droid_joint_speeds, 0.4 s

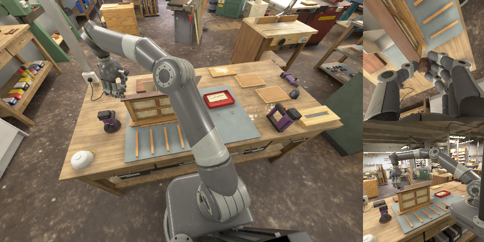R joints -13 49 43 52 -64 106 -135, 648 366 340, 0 0 -100, -84 55 1, 27, tips 0 -24 176, 30 18 177, 0 26 179, -30 14 177. Torso joints 866. Base. Head -11 53. Camera 13 143 846, 59 -11 -80, -19 -98 0

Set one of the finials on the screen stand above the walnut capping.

[-0.19, 0.33, 0.03, -0.65, -0.38, 0.38, -0.99, 0.92, 0.000, -0.008, 0.003, 0.000, 0.004, 0.000, 0.000, 0.004, 0.000, 0.000, 0.004, 0.000, 0.004, 0.000, 0.000, 0.000, 0.00, 0.00]
